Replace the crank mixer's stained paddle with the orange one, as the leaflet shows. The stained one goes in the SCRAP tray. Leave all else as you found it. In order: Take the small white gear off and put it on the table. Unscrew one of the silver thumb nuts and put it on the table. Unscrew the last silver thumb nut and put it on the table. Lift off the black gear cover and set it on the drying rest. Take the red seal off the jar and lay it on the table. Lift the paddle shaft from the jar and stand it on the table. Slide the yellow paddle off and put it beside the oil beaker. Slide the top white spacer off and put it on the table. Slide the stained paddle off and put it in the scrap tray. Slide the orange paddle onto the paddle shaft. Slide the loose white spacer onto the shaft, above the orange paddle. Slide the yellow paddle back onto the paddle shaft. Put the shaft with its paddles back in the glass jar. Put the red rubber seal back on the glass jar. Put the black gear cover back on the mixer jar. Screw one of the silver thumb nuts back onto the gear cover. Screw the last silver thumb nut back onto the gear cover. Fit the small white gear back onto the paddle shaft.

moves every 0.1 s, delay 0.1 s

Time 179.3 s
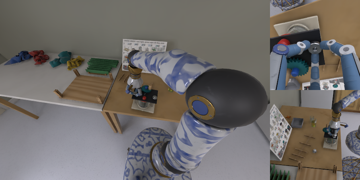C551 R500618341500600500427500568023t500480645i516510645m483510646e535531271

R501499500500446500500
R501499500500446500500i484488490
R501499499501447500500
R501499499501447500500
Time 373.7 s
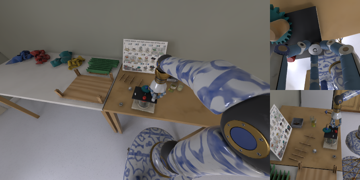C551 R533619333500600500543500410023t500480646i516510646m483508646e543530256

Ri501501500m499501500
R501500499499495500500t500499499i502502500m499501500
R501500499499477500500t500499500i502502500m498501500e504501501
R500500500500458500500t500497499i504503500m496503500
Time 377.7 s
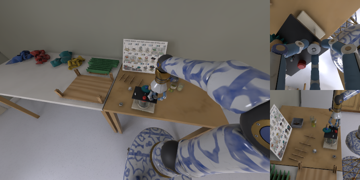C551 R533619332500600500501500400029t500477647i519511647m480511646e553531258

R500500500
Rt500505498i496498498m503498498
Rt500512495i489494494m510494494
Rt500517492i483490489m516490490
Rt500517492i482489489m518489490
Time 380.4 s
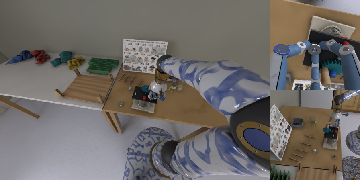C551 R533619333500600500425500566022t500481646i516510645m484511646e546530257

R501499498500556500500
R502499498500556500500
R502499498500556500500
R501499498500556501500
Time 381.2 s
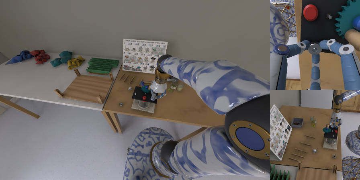C551 R533619333500600500573500569022t500480646i517510646m485511645e545530257

R500499498500556500500
R500499498500556500500
R500499498500555500500i481489489m513485490
R500499498500555500500
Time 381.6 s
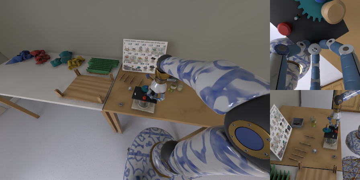C551 R533619332500600500600500493022t500480646i517509646m485510645e544530256

R499499499500556500500
R499499499500556500500
R500499499500552501500t500512495i486492493m511490493
R500499499500533501500t500504498i495497498m504496498
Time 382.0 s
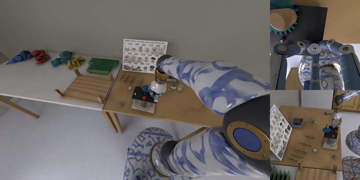C551 R533619332500600500563500422022t500479646i516509646m485510645e544530256

Rt500499500i501500500m500501500
Ri501501500m499501500
R500500500499495500500t500499500i502501500m498501500
R500500500500477500500t500498500i502501500m498501500
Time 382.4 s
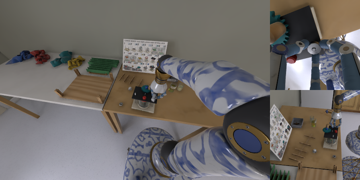C551 R533619332500600500547500412026t500477647i518509646m484511646e544530256

R500500500500458500500t500496500i503502500m497502500
R500500500500449499500i503502500
R500500500500447499500
R500499500500447500500i502502500m497501500
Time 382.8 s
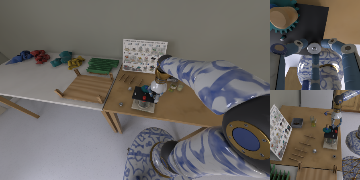C551 R533619332500600500589500455033t500473647i521511646m481513646e544530257

R500499500500447500500
R500500500500447500500m497500501
R500500500500448500500e505500500
R500500500500448500500
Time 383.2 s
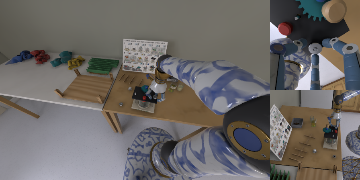C551 R533619332500600500598500522036t500473647i523513646m478513646e544530257

R500500500500447500500
R501500500500447500500
R500500500500447500500
R500499500500448500500
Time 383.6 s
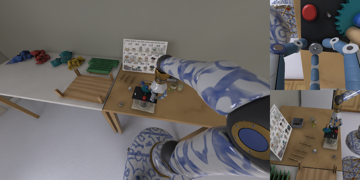C551 R533619332500600500545500589037t500473647i523513646m477513647e546530257

R500499500500448500500
R500500500500447500500
R500500500500447500500
R500500500500448500500
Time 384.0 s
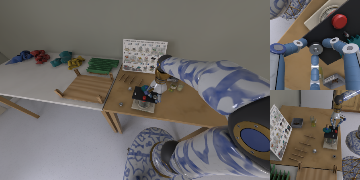C551 R533619332500600500469500595037t500473647i523513646m477513647e546530257

R500500500500448500500
R500500500500447499500e505500501
R500499500500447499500
R500499500500447500500
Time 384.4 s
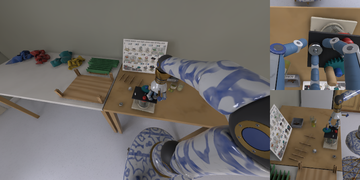C551 R533619332500600500411500546037t500473647i523513646m477513647e548530257

R500500500500448500500
R500500500500448500500
R500500500500447500500
R500500500500447500500
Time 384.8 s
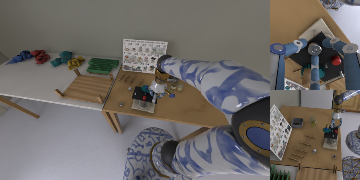C551 R533619332500600499405500470037t500473647i523513646m477513647e548530257

R500500500501447500500e507501500
R500500500501447500500
R500499500500448500500
R500499500500448500500
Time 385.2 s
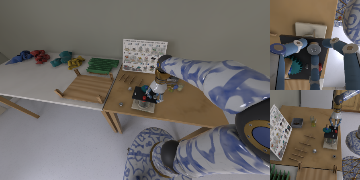C551 R533619332500600500454500411037t500473647i523513646m477513647e550530258

R500500500501451500500
R500500500501469500500
hold
R501500500500498500500
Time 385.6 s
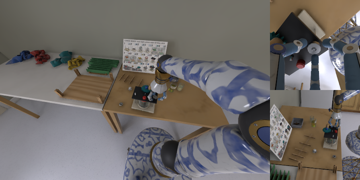C551 R533619332500600500509500400037t500473647i523513646m477513647e552531258

Rt500504500i498499500m503498500
R500500500t500506500i496498500m505497500
hold
Rt500501500i496498501m505497500
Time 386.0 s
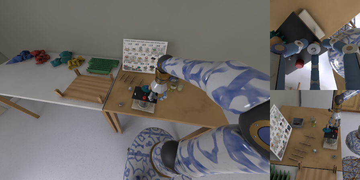C551 R533619332500600500510500400031t500476647i521512646m480511647e552531258

Ri496498500m504498500
Rt500503499i499500500m501499499
Rt500508497i494497497m506496497
Rt500512495i491494494m511494494
Rt500514494i487492493m514492492
Ri488493494
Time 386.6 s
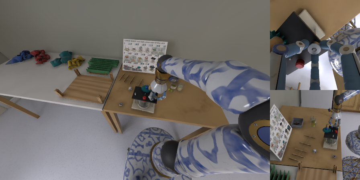C551 R533620332500600500510500400023t500478647i516509645m484509646e552531258

Rt500514494i487492493m515491492
Rt500516493i485491492m517490491
Rt500518492i483490490m519489489
R500499499500504500500
R500499499500522500500
R500499499499542500500t500517492
R500499500499551500500
